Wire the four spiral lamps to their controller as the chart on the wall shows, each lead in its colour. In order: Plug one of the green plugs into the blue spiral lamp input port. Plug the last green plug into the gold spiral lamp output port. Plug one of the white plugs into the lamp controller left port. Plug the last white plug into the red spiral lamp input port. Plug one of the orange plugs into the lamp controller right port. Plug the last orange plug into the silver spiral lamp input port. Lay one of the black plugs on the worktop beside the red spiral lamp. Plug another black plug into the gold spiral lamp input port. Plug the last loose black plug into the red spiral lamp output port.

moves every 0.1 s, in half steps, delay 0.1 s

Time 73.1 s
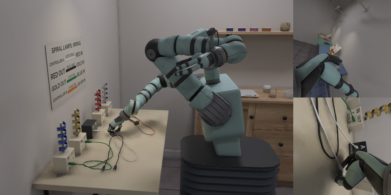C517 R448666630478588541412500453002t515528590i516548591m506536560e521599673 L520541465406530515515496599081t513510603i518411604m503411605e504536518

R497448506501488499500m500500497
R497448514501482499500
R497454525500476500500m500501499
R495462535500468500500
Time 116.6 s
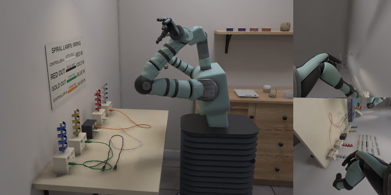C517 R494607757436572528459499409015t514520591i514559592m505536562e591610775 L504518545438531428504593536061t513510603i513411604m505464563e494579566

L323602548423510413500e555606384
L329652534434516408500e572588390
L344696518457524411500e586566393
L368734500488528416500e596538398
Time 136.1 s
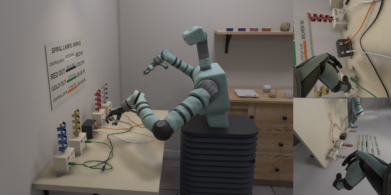C517 R494607757436572528459499409015t514520591i514559592m505536562e591610775 L448641594458573446579500438015t514480591i514441592m506463562e515625540

L509494404500464500500
L511494405499464499500
L511496405500464497500
L511496411501466499500
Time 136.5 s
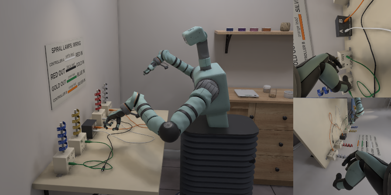C517 R494607757436572528459499409015t514520591i514559592m505536562e591610775 L450640573473574438592500461015t514480591i514441592m506463562e521624532

L511498422500470500500
L506498435500474500500e514488483
L505498448499480499500
L505496465499486499500
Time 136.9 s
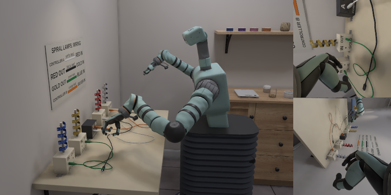C517 R494607757436572528459500409015t514520591i514559592m505536562e591610775 L452640557487574434598500482015t514480591i514441592m506463562e526621526

L504496482
L503498494500498500500
hold
hold
B500504500
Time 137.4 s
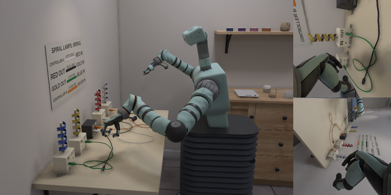C517 R494607757436572528459500409015t514520591i514559592m505536562e591610775 L453640554491574433599500486015t514480591i514441592m506463562e528620525

B501515500
B503530500
B504541500
B504545500
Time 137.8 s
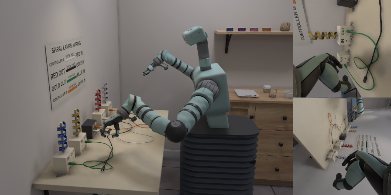C517 R493608752436572527459499409015t514520591i514559592m505536562e589610768 L452639549491574433599500486015t514480591i514441592m506463562e526620518

B504541500
B503529500
B501513500
hold
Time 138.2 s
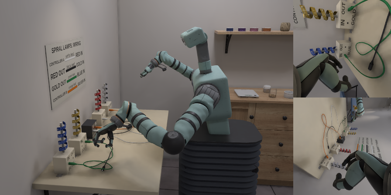C517 R488606731437572529459501409015t514520591i514559592m505536562e586610751 L447641528491575434599500486015t514480591i514441592m506463562e523620501

hold
hold
hold
hold
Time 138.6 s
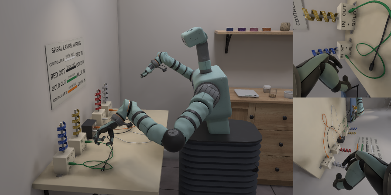C517 R489608734436572528459499409015t514520591i514559592m505536562e586610751 L448640531491574433599500486015t514480591i514441592m506463562e523620501

hold
L503496503
hold
hold
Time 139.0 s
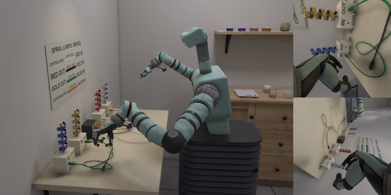C517 R489607732436572528459500409015t514520591i514559592m505536562e586610751 L448640530491574433599500486015t514480591i514441592m506463562e523620501

L507516504503498500500
L511536509507496499500
L511548509513496499500
L507552507514496500500
